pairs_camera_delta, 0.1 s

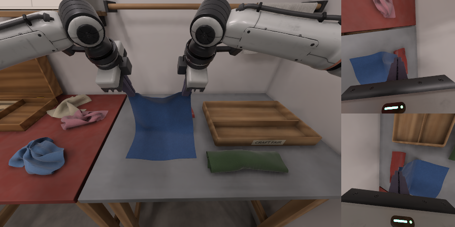R 54 -78 489, -7 33 94, 0 94 -34, 2. L -143 -77 489, 6 34 94, 0 -94 34, 2. Base. Camera 413, 0 -80 -60

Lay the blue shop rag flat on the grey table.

R: position x=+0 y=+3 z=+18 rotation rx=-0.4 ry=+0.0 rz=+0.0 grip=+1 | L: position x=+0 y=+2 z=+18 rotation rx=-0.5 ry=+0.0 rz=+0.0 grip=+1 | base forward=+0 left=+0 turn_left=+0.0
